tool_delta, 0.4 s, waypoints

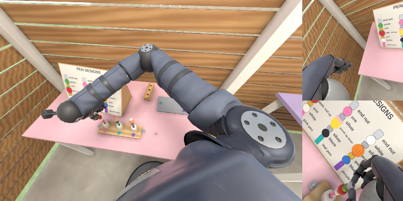R -280 467 274, 0 100 1, -14 -1 99, 3, tips 17 33 106, 19 59 108, 7 45 63, -10 42 56, -22 42 51. L -514 184 53, 0 100 0, 56 0 -83, 96, tips 15 12 123, 21 -106 124, 4 -106 125, -13 -107 122, -28 -104 102. Base. Head -34 52. Camera 625, 0 79 62, 100 0 0

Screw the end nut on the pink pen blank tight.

R501502501501500410506t500497500i500504500m500499503r500499502l500499501 L501500500 B500500500
